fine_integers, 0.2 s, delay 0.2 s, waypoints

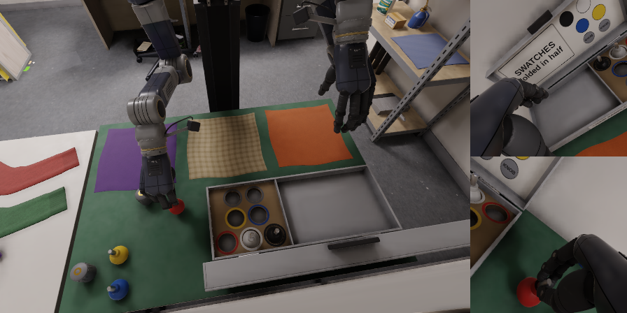R 550 -195 71, 18 0 -98, 98 1 18, 2, tips 15 37 124, 23 55 125, 6 54 125, -10 41 58, -22 40 53. L 458 211 254, 0 0 -100, -100 0 0, 96, tips 15 12 123, 21 -106 124, 4 -106 125, -13 -107 122, -28 -104 102. Base. Camera 798 -57 638, -53 7 -84, 14 99 -1
55010,-19527,7128,21194,21355,1837,249,1500,3690,12433,2328,5466,12498,621,5411,12495,-990,4066,5787,-2156,4033,5254,45835,21095,25367,22199,-22192,-6,9600,1506,1199,12309,2109,-10566,12423,400,-10620,12530,-1254,-10690,12154,-2814,-10437,10222,0,0,0

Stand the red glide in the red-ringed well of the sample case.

55601,-18792,9974,21187,21474,1839,5,1534,4407,12225,2233,5065,12345,595,5054,12393,-996,4091,5730,-2122,4046,5233,45829,21141,25373,22205,-22198,5,9600,1506,1199,12309,2109,-10566,12424,401,-10620,12530,-1254,-10690,12154,-2814,-10437,10222,-17,1,0
